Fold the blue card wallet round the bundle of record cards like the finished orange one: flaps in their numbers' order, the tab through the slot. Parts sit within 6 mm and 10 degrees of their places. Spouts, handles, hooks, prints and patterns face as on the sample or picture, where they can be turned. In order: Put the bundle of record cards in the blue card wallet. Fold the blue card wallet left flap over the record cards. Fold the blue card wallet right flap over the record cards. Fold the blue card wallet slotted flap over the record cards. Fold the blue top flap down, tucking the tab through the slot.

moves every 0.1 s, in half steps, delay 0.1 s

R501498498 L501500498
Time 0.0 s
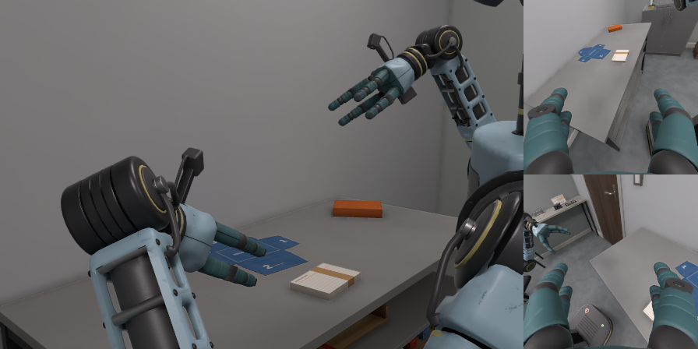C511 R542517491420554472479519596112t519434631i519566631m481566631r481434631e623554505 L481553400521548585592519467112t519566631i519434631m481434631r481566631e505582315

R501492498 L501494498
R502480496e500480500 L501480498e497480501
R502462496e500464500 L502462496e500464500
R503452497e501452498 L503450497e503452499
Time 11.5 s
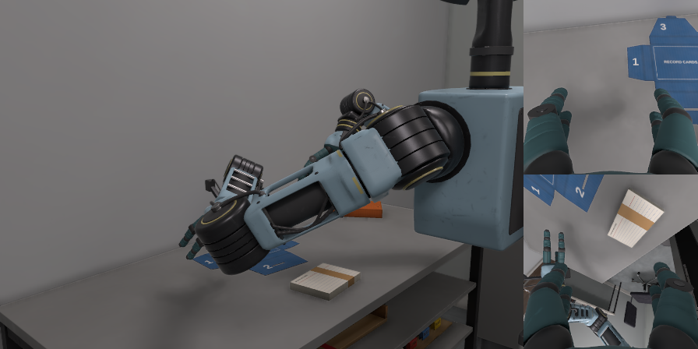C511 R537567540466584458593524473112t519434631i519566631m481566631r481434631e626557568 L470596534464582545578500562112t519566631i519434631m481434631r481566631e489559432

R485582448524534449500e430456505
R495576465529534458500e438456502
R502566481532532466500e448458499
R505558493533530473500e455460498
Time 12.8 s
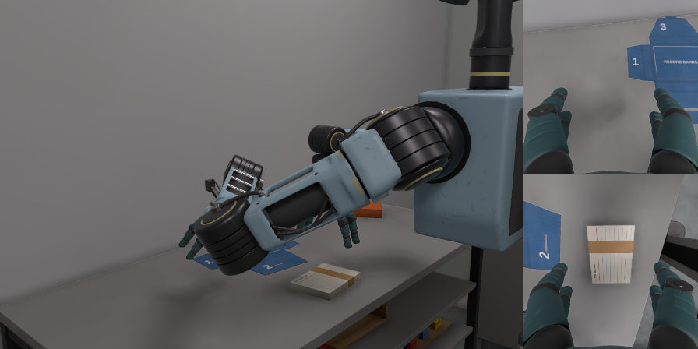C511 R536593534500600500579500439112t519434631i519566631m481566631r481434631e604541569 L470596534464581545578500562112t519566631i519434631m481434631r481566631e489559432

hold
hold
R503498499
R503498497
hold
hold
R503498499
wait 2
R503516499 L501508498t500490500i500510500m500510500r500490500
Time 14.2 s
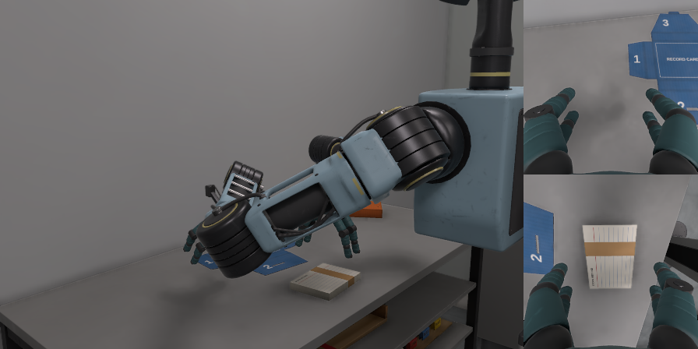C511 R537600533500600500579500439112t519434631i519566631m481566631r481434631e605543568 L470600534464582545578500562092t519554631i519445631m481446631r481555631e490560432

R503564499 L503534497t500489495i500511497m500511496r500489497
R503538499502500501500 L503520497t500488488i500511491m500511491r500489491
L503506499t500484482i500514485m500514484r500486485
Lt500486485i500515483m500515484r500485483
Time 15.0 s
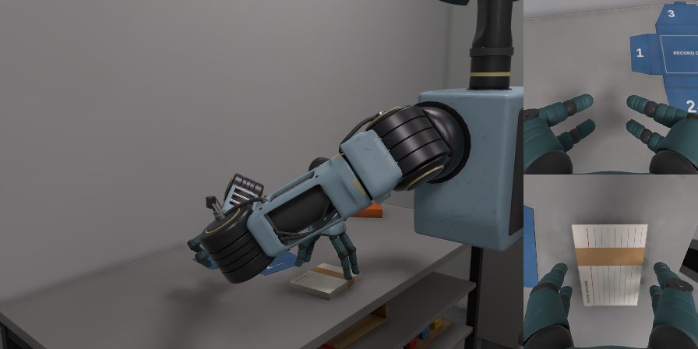C511 R537611533500600500579500439112t519434631i519566631m481566631r481434631e605548567 L470606534464582545578500562034t519524610i519473611m481474611r481527611e491562432

Lt500496500i500503499m500504499r500497499
R503500499 Li500505500m500505500r500495500
Lt500495498i500505497m500504497r500495497
Lt500499500i500503500m500503500r500497500
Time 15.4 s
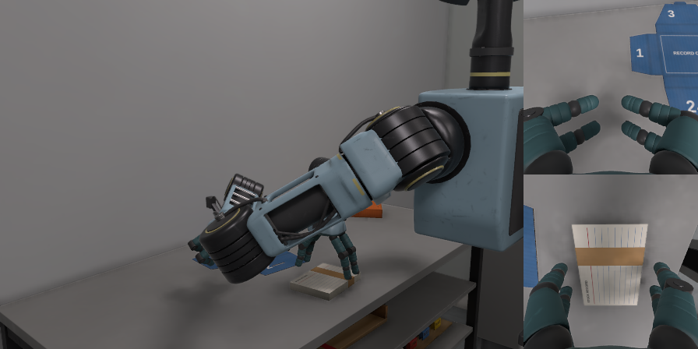C511 R537611533500600500579500439112t519434631i519566631m481566631r481434631e605548567 L470606534464582545578500562023t519519609i519480609m481480609r481520609e491562432

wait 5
L503498499
hold
hold
R501510498
R501520498
R501530498
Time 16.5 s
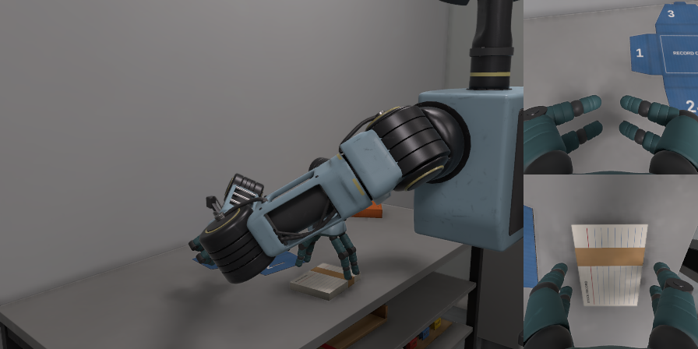C511 R537612533500600500579500439112t519434631i519566631m481566631r481434631e605549567 L470606534464582545578500562020t519518609i519482609m481482609r481518609e491562432

R503532499
R503530499
R503526499
R503518499
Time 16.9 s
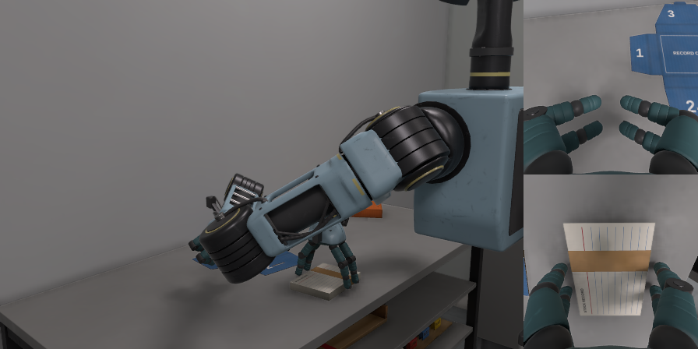C511 R537617533500600500579500439112t519434631i519566631m481566631r481434631e605551566 L470606534464582545578500562020t519518609i519482609m481482609r481518609e491562432

R501508498
hold
hold
hold
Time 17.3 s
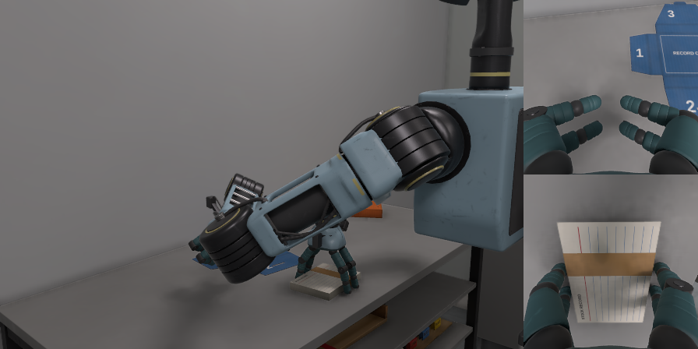C511 R537620533500600500579500439112t519434631i519566631m481566631r481434631e605552565 L470606534464582545578500562020t519518609i519482609m481482609r481518609e491562432

Rt500505500i500495500m500495500r500505500
hold
Rt500505500
Rt500504500i500496500m500496500r500504500
Ri500496500m500496500r500504500
Rt500501500i500499500m500499500r500501500
Rt500506501i500491502m500491502r500508502
Rt500511503i500482504m500482504r500517504
Rt500515503i500476504m500476504r500523504
Rm500478503
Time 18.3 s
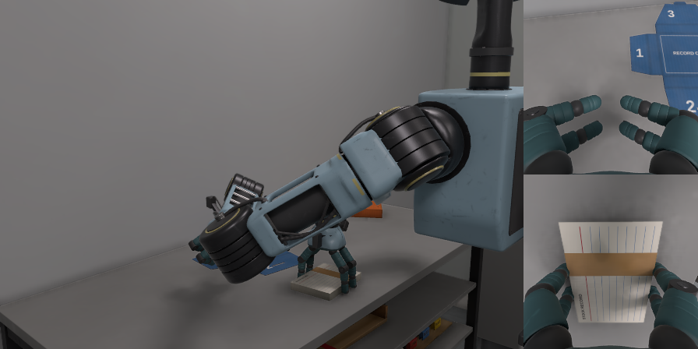C511 R537620533500600500579500439102t519441631i519559632m481559632r481441632e605552565 L470606534464582545578500562020t519518609i519482609m481482609r481518609e491562432

Ri500478503
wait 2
R503484499
R502468501500502500500
R505450504500504500500
R513440510500508500500
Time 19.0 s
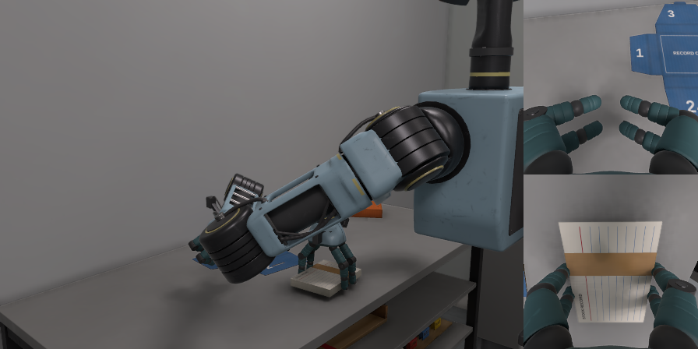C511 R537616533500600500579500438101t519442631i519559632m481558632r481441632e605551566 L470606534464582545578500562020t519518609i519482609m481482609r481518609e491562432

R533446525500522500500
R551462544500536500500 L504498502
R567480557500546500500 L513500510
R573492562500550500500 L525502524
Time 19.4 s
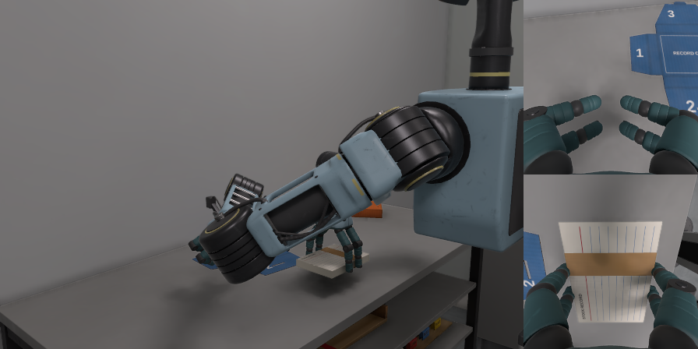C511 R542608539500600500568500427101t519442632i519559632m481558632r481441632e611547569 L470606534464582545578500562020t519518609i519482609m481482609r481518609e491562432

R575498563500550500500 L542506540
R573500562499550497500 L555508554
R573498564499550497500 L565510563
R572498561501552498500 L570512569
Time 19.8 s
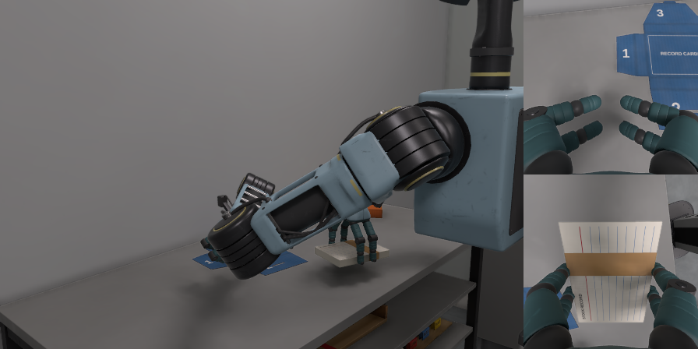C511 R556608550500600500543500410101t519442632i519559632m481558632r481441632e627546573 L477607542464582545578500562020t519518609i519482609m481482609r481518609e493563439

R572498561500550500500 L572512570e532494577
R569498558500548500500 L572512570e529478580
R557498549500540500500 L572512570e529466580
R541498535501530498500 L570510569e535464580
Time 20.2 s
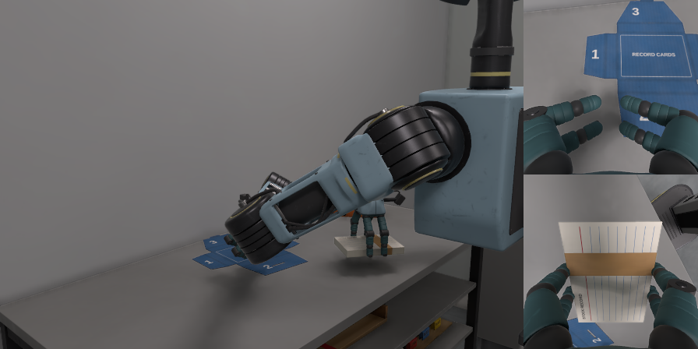C511 R568607561499600500513500401101t519442632i519559632m481558632r481441632e642543573 L490610555464582545578500562020t519518609i519482609m481482609r481518609e499563452

R523498518501516498500 L567510566e543468577
L563510562e547470573
L552508551e546478559
L539504536
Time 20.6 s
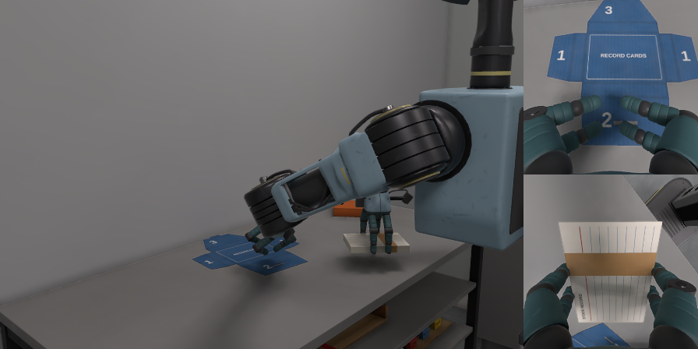C511 R572608565500600500503500400101t519442632i519559632m481558632r481441632e647541572 L502612567464582545578501562020t519518609i519482609m481482609r481518609e506557466

L523500518
hold
hold
hold
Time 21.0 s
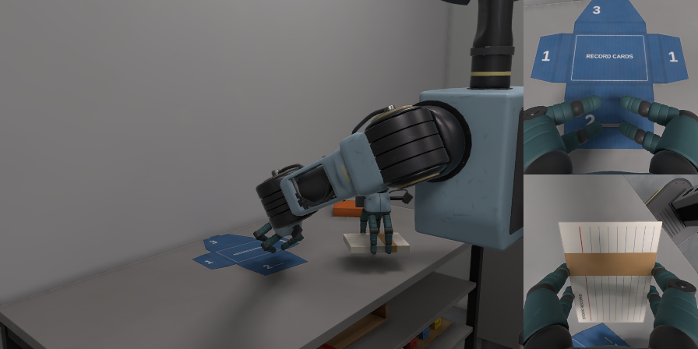C511 R572607565500600500503500400101t519442632i519559632m481558632r481441632e647541572 L506613571464582545578500562020t519518609i519482609m481482609r481518609e511555472

R501498498
hold
hold
hold
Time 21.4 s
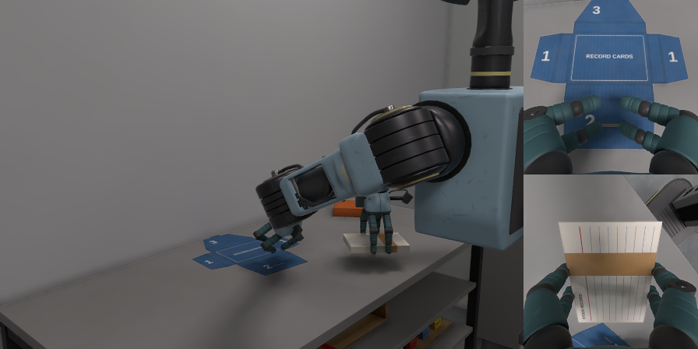C511 R572608565500600500503500400101t519442632i519559632m481558632r481441632e647541572 L505613571464582545578500562020t519518609i519482609m481482609r481518609e511555472

hold
hold
hold
R497498497 L500498496
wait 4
L497514497e503498503
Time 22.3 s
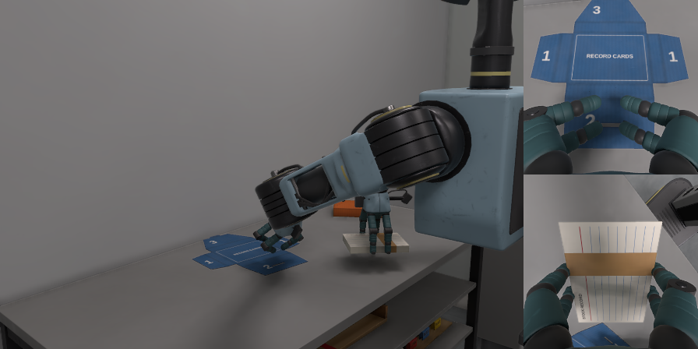C511 R572608565500600500503500400101t519442632i519559632m481558632r481441632e647541572 L505613571464582545578500562020t519518609i519482609m481482609r481518609e511555472

L495528496e504496506
L495536496e508500506
L497532497
L499528497
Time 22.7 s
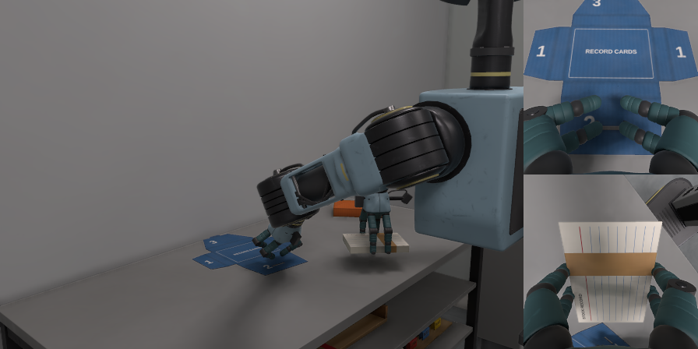C511 R572608565500600500503500400101t519442632i519559632m481558632r481441632e647541572 L505618571464582545578500562020t519518609i519482609m481482609r481518609e511555472

R502498496 L500524496
hold
hold
L500506496
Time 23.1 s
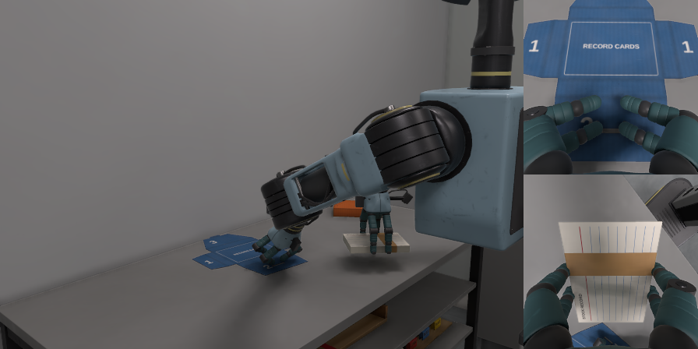C511 R572607565500600500503500400101t519442632i519559632m481558632r481441632e647541572 L505621571464581545578500562020t519518609i519482609m481482609r481518609e513556473

Lm500499501
hold
R499498497
R494498493 L503506493
R491496490 L505506489
R487496486 L508506486
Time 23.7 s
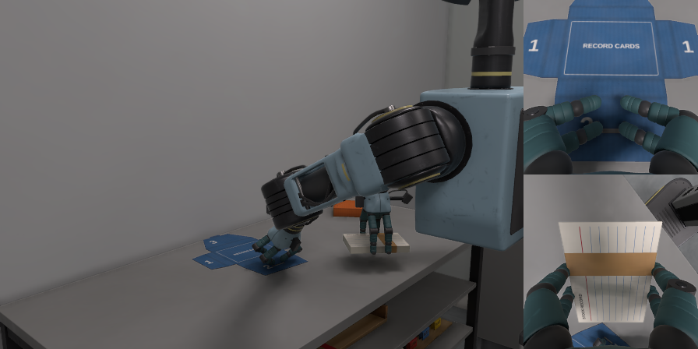C511 R572608565500600500503500400101t519442632i519559632m481558632r481441632e647541572 L505621571464582545578500562020t519518609i519482609m481483608r481518608e513556473

R487496486 L507504483501500498500r500500502
R485498485 L509504478499502497500
R485498485 L510504467498506499500m500499502
R486498483 L515506450498512499500m500498502r500501502
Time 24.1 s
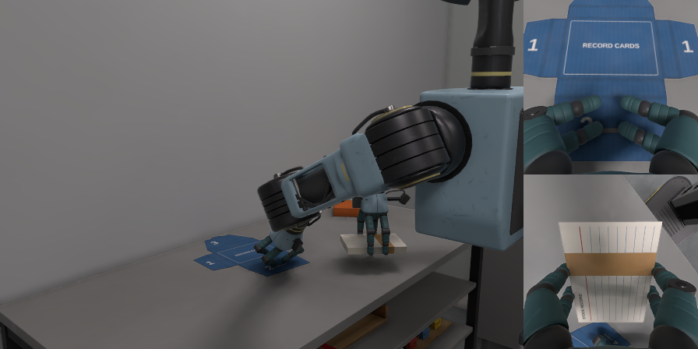C511 R569607563500600500503500400101t519442632i519559632m481558632r481441632e644542573 L506621569465582545579499562020t519518609i519482609m481483608r481517609e511556471

R487498484 L519504434498516499500
R486498483 L526504415497522497500
R486498483 L528504403495526496500r500502501
R485498485e481498503 L532504396493530497500
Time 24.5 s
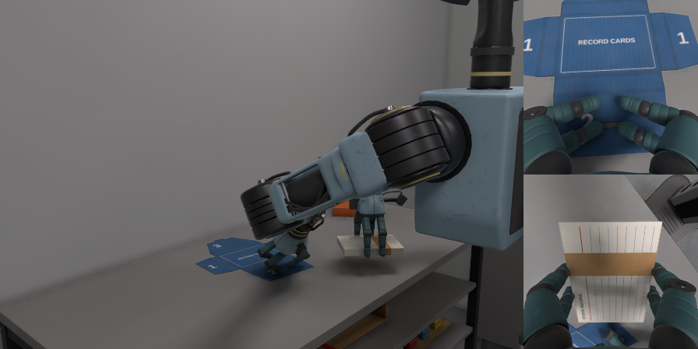C511 R567607560500600500503500400101t519442632i519559632m481558632r481441632e641543573 L510621559470583547584500555020t519518609i519482609m481482609r481517609e502558462

R487496486 L532504394493532497500
R487496486 L532504394493530497500
R487498484 L532504396493528497500
R486498483 L532504396493526497500
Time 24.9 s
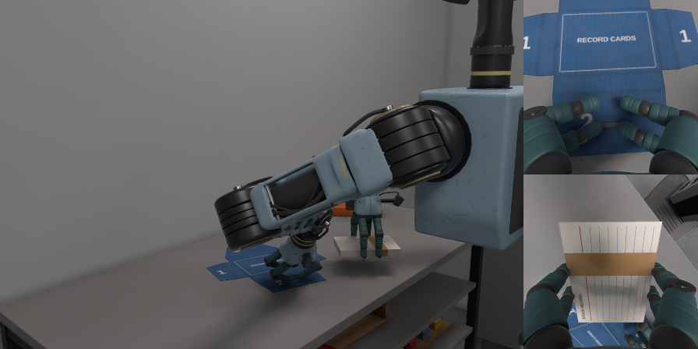C511 R564607558500600500503500400101t519442632i519559632m481558632r481441632e639543573 L515621541480585549592500538020t519518609i519482609m481482609r481518610e493557448

R485498485 L532504396493526497500
R487498486 L532504396494526498500
R487498484 L532504396494526499500
R487498484 L532504396494528499500r500501500
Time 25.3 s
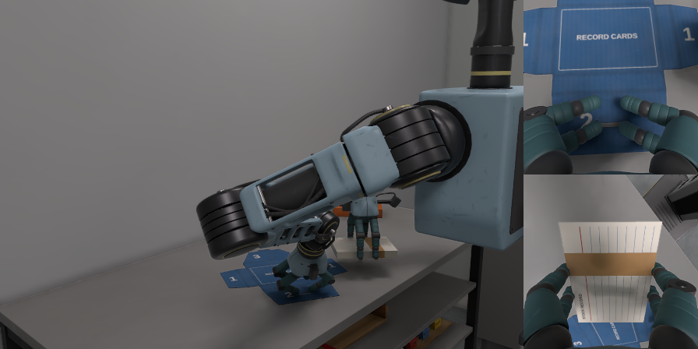C511 R562607555500600500503500400101t519442632i519559632m481558632r481441632e635544573 L521622523489587548597499523020t519518609i519482609m481482609r481518610e488555434

R487498486 L533504397492526499500
R487498486 L530504404494524499500m500499500
R487498486 L527504416496522498500r500501500
R485498485 L522504433496518498500r500499500
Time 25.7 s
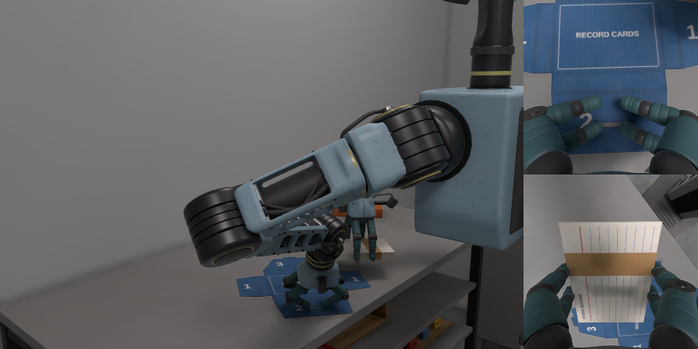C511 R559607553500600500503500400101t519442632i519559632m481558632r481441632e632545573 L527622506496588546600500507020t519518609i519482609m481482609r481519609e486552421

R485498485 L517502451498514499500
R487498486 L510502472m500500501r500500501
R487498484 L504500485
R489498484 L502488494
